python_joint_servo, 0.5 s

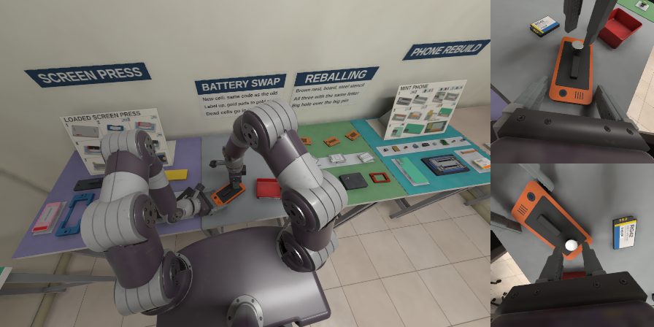R joints -22 20 30 103 0 26 120, 389 -54 61, 1 0 -100, 99 -14 1, 38. L joints 2 36 34 129 -53 -61 160, 339 42 25, 35 -68 -64, -89 -46 0, 90. Torso joints 684. Base. Camera 14 -15 730, 57 -12 -81, -21 -98 0
right.servo_j([-0.392, 0.349, 0.532, 1.789, -0.002, 0.462, 2.101])
right.gripper.move(0.038)
left.servo_j([0.026, 0.634, 0.597, 2.246, -0.920, -1.057, 2.787])
left.gripper.move(0.090)
torso.move(0.684)
base.move(0.000, 0.000, 0.000)

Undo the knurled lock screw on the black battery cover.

right.servo_j([-0.393, 0.349, 0.531, 1.789, -0.004, 0.462, 2.103])
left.servo_j([0.030, 0.640, 0.600, 2.242, -0.921, -1.061, 2.783])
left.gripper.move(0.067)
